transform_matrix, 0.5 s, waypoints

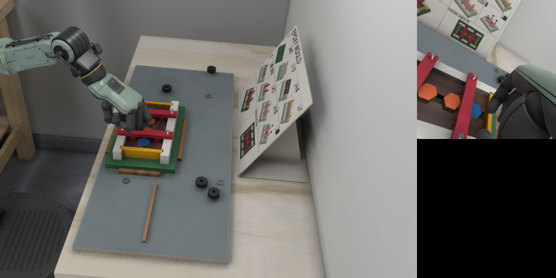R 513 -171 109, 0 1 -100, 95 -30 0, 15, tips 22 32 129, 23 81 131, 8 52 89, -14 48 79. Base. Camera 681 -1146 892, 4 77 -64, 100 0 7
matrix: 0.302 0.953 0.005 0.513 0.953 -0.302 0.005 -0.171 0.006 0.003 -1.000 0.109; gripper: 0.015; thumb: 0.022 0.032 0.129; index: 0.023 0.081 0.131; middle: 0.008 0.052 0.089; ring: -0.014 0.048 0.079
base: 0.000 0.000 0.000

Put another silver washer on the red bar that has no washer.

matrix: 0.014 1.000 0.001 0.523 1.000 -0.014 0.002 -0.273 0.002 0.001 -1.000 0.090; index: 0.023 0.080 0.131; middle: 0.008 0.052 0.090
